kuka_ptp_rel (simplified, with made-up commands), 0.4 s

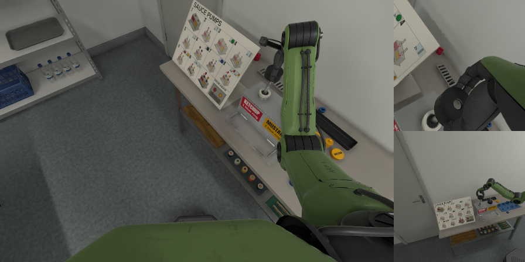R joints 38 16 89 -93 22, 637 -310 274, 0 0 -100, 88 -47 -1, 57, tips 16 11 124, 24 83 126, 7 82 126, -10 41 60. Torso joints 799. Base. Camera 117 -3 757, 50 -2 -87, -4 -100 0

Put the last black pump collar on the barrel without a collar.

PTP_REL {A1 -3.66, A2 -0.35, A3 -2.17, A4 6.17, A5 0.72}
GRIP(41.6)
SET_thumb({thumb_x -0.4, thumb_y 1.6, thumb_z -0.9})
SET_ring({ring_x 0.0, ring_y 1.0, ring_z -1.1})
